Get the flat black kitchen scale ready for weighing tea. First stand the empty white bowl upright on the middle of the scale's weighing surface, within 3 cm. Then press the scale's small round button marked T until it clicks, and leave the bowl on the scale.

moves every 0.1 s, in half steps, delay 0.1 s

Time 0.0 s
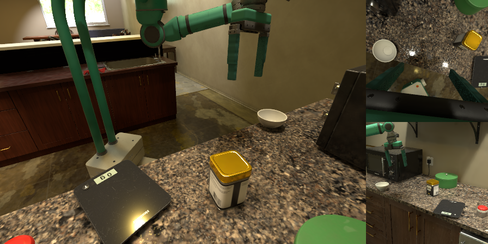C530 R547542391498598482422487438128e569495496

hold
R507508508497498497500
R517522520493496492500
R531540534490494486500
R543554545485490479500
R549556550482486474500
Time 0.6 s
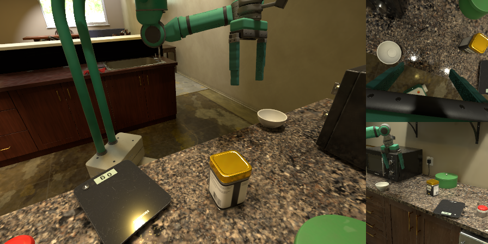C530 R553549397507597476424490436128e570498504

R549556550481486472500
R546554549481486470500
R546552547479486471500e497544578
R546550547479488473500e494554577
R546552549481488472500
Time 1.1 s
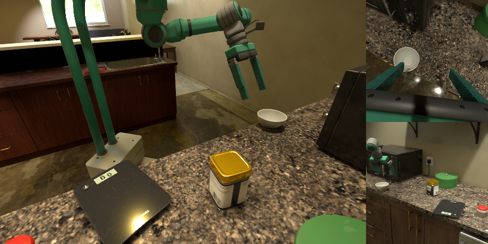C530 R565564410536585462431497427128e570507527

R550556547481486472500
R553560544481486472500
R547554532485490477500
R537542512491494486500
R525526501496496493500
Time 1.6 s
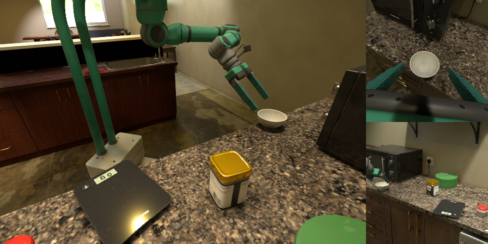C530 R578579421558567455439499421128e566526545

hold
hold
R501500498
R512510490
R522524483
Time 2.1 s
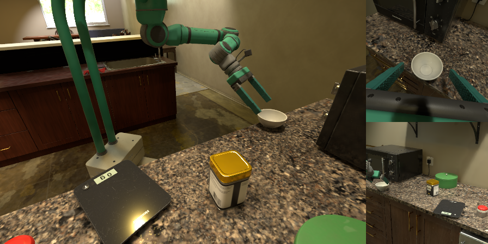C530 R581582421560566454440500420128e565530546

R532536476e503516482
R539542471e504518480
R536538474
R527530479
R522524483
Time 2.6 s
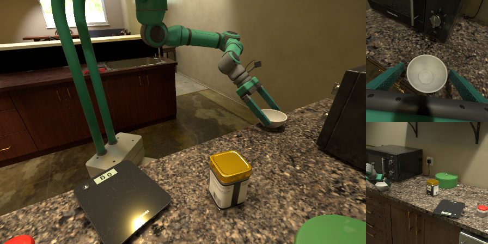C530 R590591414560566455440500420128e566535541

R515518487
R508510493
hold
hold
R500498500500500500460
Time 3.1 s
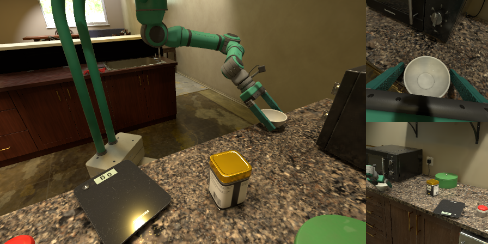C530 R593595412560566455440500420128e566538539

R500500500500500500460
R500500500500500500460
R500500500500500500490
R500500500500500500490
R500500500500500500490
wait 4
R492486494
R481470487
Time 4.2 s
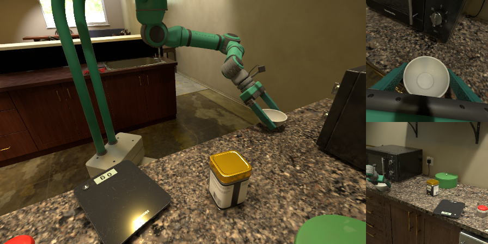C530 R593595412560566455440500420109e566538539

R463452476500502500500e513468469
R448438466500504500500
R434438455500508500500
R423448446500514500500
R417464442500518500500e512478438
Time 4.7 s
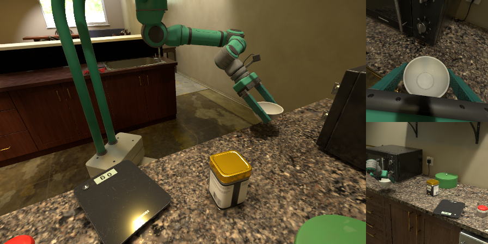C530 R581582404559566453437500422109e570531530

R412480439500520500500e509484433
R410492438500522500500e506496431
R408502438500522500500e502504430
R408508438500522500500e499508429
R408508438498524501500e497510428
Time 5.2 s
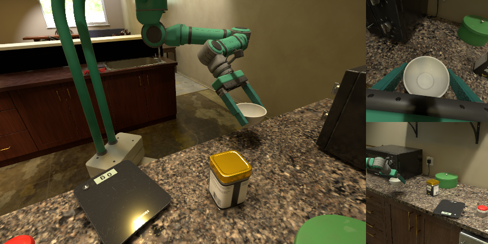C530 R557577387549566443424500435109e572528511

R408506438498524501500e493508429
R406504439500524500500e490504428
R406502439501524502500e488502426
R405498441501524502500e486502427
R404498439500526500500e482502426
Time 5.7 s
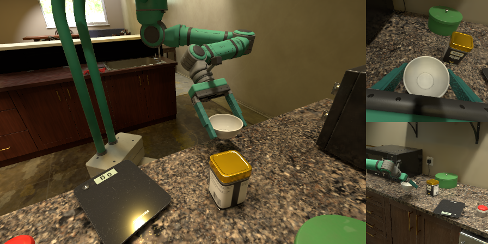C530 R532579370535566434412500453109e570529490

R404500437498526501500e479500425
R404498437498524501500e475500426
R404498439500524500500e473500425
R406498439500524500500e469498426
R412498439498522501500e468496430
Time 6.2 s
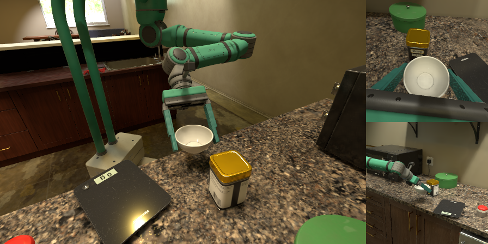C530 R505579352519566427403500475109e564529469

R414496438498520501500
R414498438500520500500
R414500438500520500500
R414502438499516502500e452500433
R417510440499512502500e445504431
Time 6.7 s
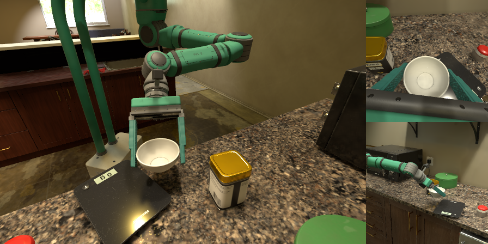C530 R481579334504566425400501495109e553529449

R420518443e442512432
R438522456
R462520472500502500500
R484510488
R495502497
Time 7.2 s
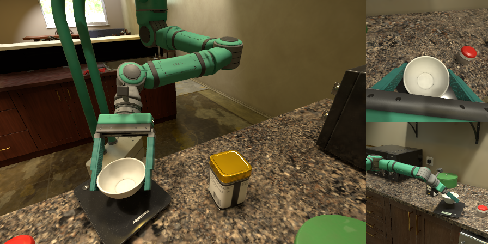C530 R463583321499566425400500501109e540532433

hold
hold
R502516499
R502532499
R501532502
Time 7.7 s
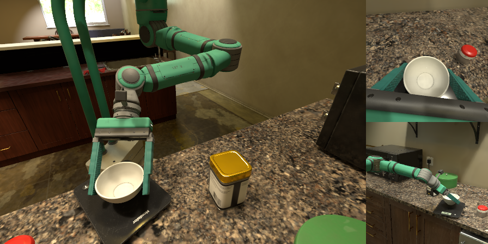C530 R462586320499566425400500501109e539533433

R501520502
R500510500
hold
hold
R500504500500500500519
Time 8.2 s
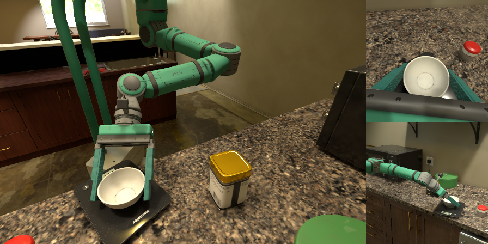C530 R462590320499566425400500501109e539537433

hold
hold
hold
R502492506
R503480518
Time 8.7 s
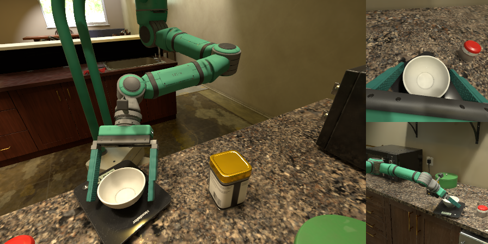C530 R462591320499566425400500501128e539537433

R501462531e516472510
R500446540e518462511
R490442543e515464508
R471456540500504500500e504474501
R448472541500508500500e493484492
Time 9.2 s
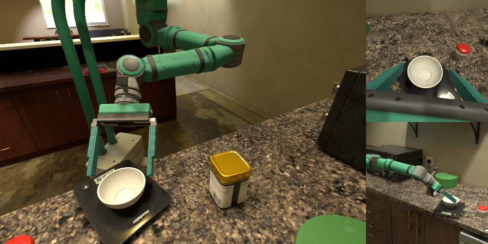C530 R460578330499565424400500501128e543530436

R429486543500512500500e485496484
R419500544500516500500e479504479
R420508539498516501500e476510476
R430512532498512501500e475512478
R450516520500508500500
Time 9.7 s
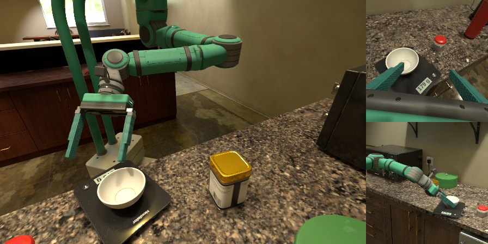C530 R440577341489565424401500514128e539529431

R469512509
R489506504500502500500
hold
hold
hold
